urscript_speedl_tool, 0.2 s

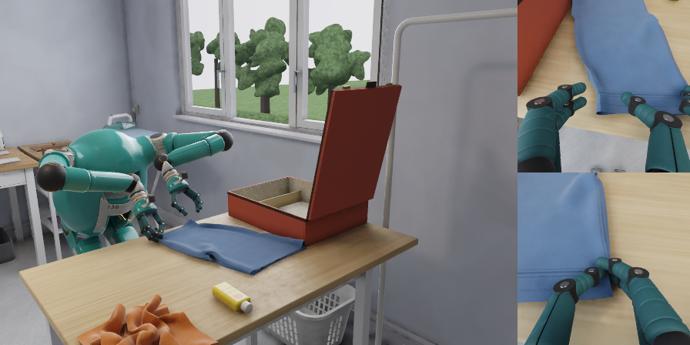R -367 598 1440, 50 71 -49, -65 -6 -76, 0, tips 0 -3 145, 12 -3 145, -12 9 148. L -269 551 1588, 53 70 -47, -67 1 -74, 50, tips 0 34 145, 12 -33 147, -12 -33 147. Base. Camera 624, 0 25 97, 100 1 0

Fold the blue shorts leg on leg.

speedl(in_tool([0.008, 0.024, -0.006, 0.00, 0.00, 0.00]), a=5) # right
rq_move(255) # right
set_thumb([0.000, -0.044, 0.035]) # right
set_index([0.000, 0.035, 0.025]) # right
set_middle([0.000, 0.040, 0.025]) # right
speedl(in_tool([0.000, 0.000, 0.000, 0.00, 0.00, 0.00]), a=5) # left
rq_move(155) # left
set_thumb([0.000, 0.000, 0.000]) # left
set_index([0.000, 0.000, 0.000]) # left
set_middle([0.000, 0.000, 0.000]) # left
set_base([0.000, 0.000, 0.00])
